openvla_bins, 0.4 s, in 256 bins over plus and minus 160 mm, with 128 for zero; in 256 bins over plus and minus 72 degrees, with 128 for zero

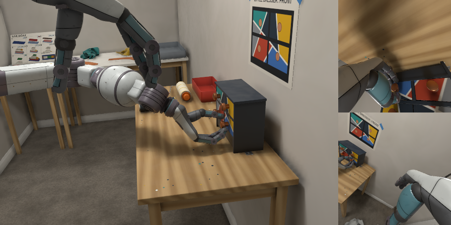R -102 -54 473, 7 92 38, 99 -10 7, 119, tips 21 -14 152, 30 130 154, 6 130 155. L 178 41 1047, 99 -11 9, -12 -99 5, 29, tips 21 -33 153, 34 -83 155, 9 -82 155. Base. Camera 536, -7 -92 -38

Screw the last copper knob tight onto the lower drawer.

128 128 128 128 128 128 255 128 128 128 128 128 128 128 128 128 128 128 129 60 136 122 63 128 128 128 128 128 128 129 127 128 128 128 128
